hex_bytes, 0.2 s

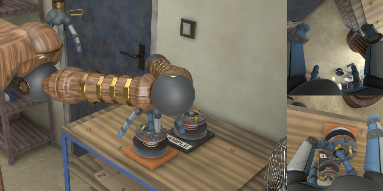R 54 763 1273, -1 100 5, -19 -5 98, 12, tips 0 -15 162, 126 0 173, 0 16 163, -116 0 177. L -386 587 1787, 0 100 0, 87 0 -50, 195, tips 0 110 179, 110 0 179, 0 -110 179, -110 0 179. Camera 900, 1 43 90, 100 -2 0

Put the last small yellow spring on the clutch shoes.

8047C17C9800800800F018007FE80E8768007B280080080075D8007A78007FF800800800800000800800800800800800800800800800800800
